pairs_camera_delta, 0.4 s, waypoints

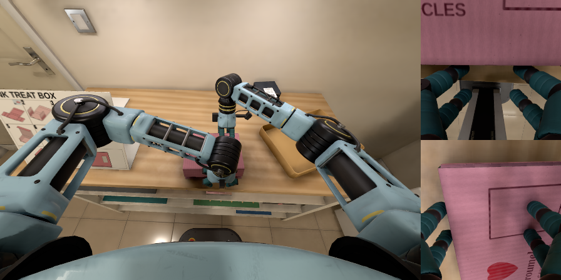R 61 1 606, 1 80 60, 1 60 -80, 85, tips 19 -54 131, 19 47 131, -19 48 131, -19 -54 131. L 31 140 522, 0 48 88, 100 0 1, 47, tips 19 32 131, 19 -31 131, -19 -31 131, -19 31 131. Base. Head 0 54. Camera 557, 0 -58 -82

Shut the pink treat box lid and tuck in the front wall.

R: position x=-1 y=+3 z=+0 rotation rx=+0.1 ry=+0.0 rz=-0.1 grip=-6 thumb thumb_x=+0 thumb_y=+6 thumb_z=+1 index index_x=+0 index_y=-3 index_z=+1 middle middle_x=+0 middle_y=-3 middle_z=+1 ring ring_x=+0 ring_y=+9 ring_z=+2 | L: position x=+0 y=+4 z=+14 rotation rx=+0.4 ry=-0.2 rz=-0.5 grip=-1 thumb thumb_x=+1 thumb_y=+0 thumb_z=+0 index index_x=+0 index_y=+0 index_z=+0 middle middle_x=+0 middle_y=+0 middle_z=+0 ring ring_x=+0 ring_y=+0 ring_z=+0 | base forward=+0 left=+0 turn_left=+0.0
